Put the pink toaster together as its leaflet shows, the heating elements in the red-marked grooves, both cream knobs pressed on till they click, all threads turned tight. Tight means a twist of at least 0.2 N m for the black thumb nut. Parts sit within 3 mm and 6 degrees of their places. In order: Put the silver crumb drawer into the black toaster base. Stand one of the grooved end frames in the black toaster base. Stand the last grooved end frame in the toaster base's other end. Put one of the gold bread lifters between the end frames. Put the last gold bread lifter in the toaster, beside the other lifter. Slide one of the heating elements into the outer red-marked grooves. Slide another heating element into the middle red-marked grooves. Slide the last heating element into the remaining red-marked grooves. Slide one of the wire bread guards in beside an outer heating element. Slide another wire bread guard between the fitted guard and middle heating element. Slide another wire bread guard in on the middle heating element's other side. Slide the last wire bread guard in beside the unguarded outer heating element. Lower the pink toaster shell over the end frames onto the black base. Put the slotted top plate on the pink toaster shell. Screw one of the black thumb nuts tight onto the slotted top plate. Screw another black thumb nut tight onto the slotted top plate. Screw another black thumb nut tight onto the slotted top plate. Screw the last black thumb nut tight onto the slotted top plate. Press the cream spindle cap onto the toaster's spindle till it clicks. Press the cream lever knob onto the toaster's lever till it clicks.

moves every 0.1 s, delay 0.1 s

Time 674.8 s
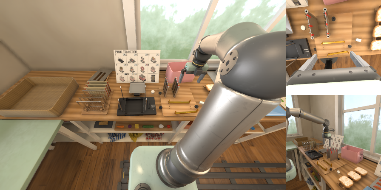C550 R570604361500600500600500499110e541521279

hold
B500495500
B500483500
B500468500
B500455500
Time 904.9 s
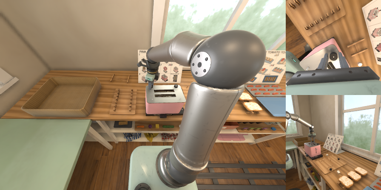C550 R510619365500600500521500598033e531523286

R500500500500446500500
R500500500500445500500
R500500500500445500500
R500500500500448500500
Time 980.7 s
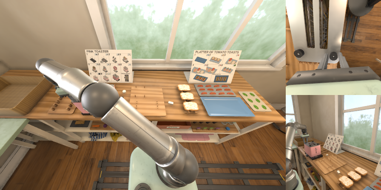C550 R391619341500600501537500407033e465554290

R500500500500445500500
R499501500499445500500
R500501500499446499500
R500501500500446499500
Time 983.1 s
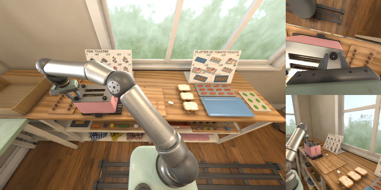C550 R391619341500600500405500470033e476559309

hold
hold
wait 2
R500501500
hold
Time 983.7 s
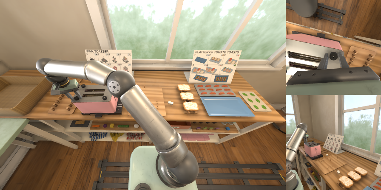C550 R391619341500600501405501469033e476559309

hold
hold
R500500500500511500485
R500500500500523500500
R500500500500537500500
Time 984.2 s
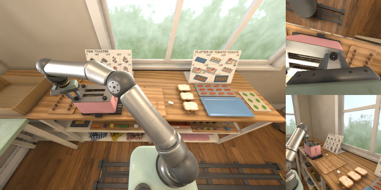C550 R391619341500600500402500480026e475558309

R500500500500549500500
R500500500500554500500
R500500500500555500490
R500500500501554500500
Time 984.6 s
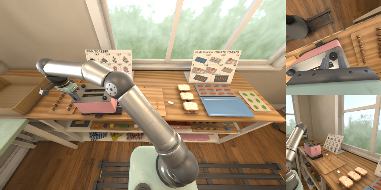C550 R391619341500600500414500551026e474556306

R500500500501554500500
R500500500501555500500
R499500500501555500500
R499500500501554500500
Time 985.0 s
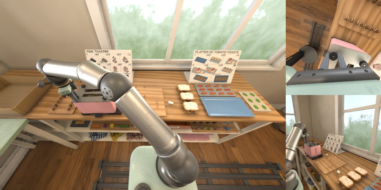C550 R391619340500600500481500598026e472555302

R499500501501554500500
R499500501501554500500
R499500501501555500500
R499500501501555500500
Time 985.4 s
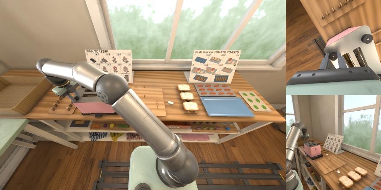C550 R391619340500600500559500581026e470554298

R500500501501554500500
R500500501501554500500
R500500501501555499500
R500500501501555499500
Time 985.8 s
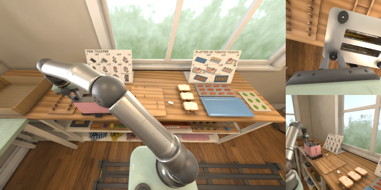C550 R391619340500600500599500510026e468554295

R500500501501554499500
R500499501501554500500
R500499501501555500500
R500499501501555500500
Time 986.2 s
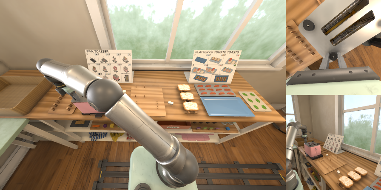C550 R391619340500600500574500433025e466554291

R500499501501554500500
R500499501501554500500
R501499501501553500500
R501499501501543500500
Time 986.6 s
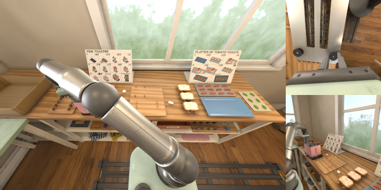C550 R391619340500600500501500400025e464554288

R501499501501529500500
R501499500500515500500
hold
hold
